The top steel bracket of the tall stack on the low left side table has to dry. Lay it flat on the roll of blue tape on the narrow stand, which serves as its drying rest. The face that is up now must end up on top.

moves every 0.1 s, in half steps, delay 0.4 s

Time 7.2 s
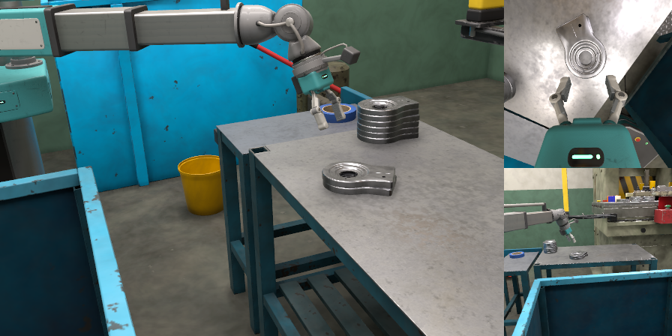C523 R536580492534591474440500420051e495536508

R556500585500488500500
R549500576500490500500
R544500567500492500500
R536500556500492500500
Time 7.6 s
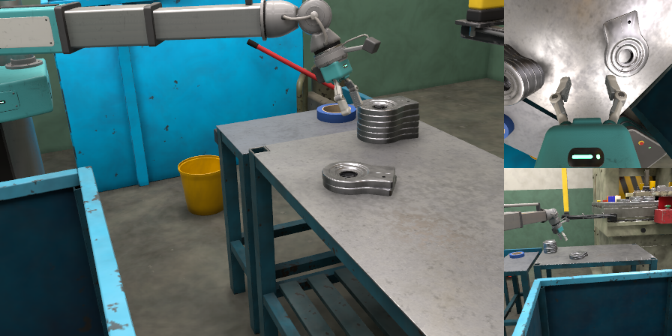C523 R549580512536591478448500415051e507536524

R526500541
R518498526502496500500
R510498511
R503500504
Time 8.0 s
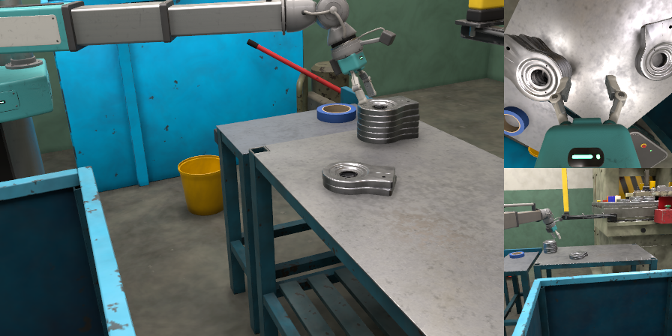C523 R558580526537591480453499412051e514536534

hold
hold
R506500515500500498500
R513500533
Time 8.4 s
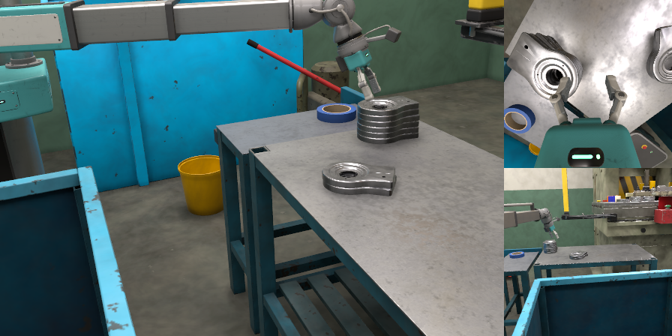C523 R561580531537591482455500410051e518536539

R516500540
R513498537498500500500
R507498521
hold
hold
